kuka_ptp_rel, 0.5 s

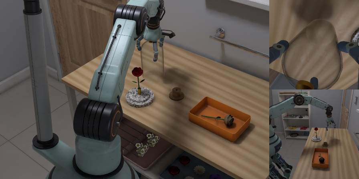R joints -25 51 56 3 56 -151, 614 316 156, 12 16 -98, -99 11 -10, 102, tips 0 -61 147, 49 29 147, -51 29 147. Torso joints 277. Base. Camera -596 -704 1134, 58 55 -61, 66 -75 -5

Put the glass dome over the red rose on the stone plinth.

PTP_REL {A1 -0.48, A2 -7.96, A3 -2.31, A4 -0.06, A5 10.61, A6 0.60}
GRIP(86.9)
SET_base({forward 0.3, left -0.1, turn_left -0.01})
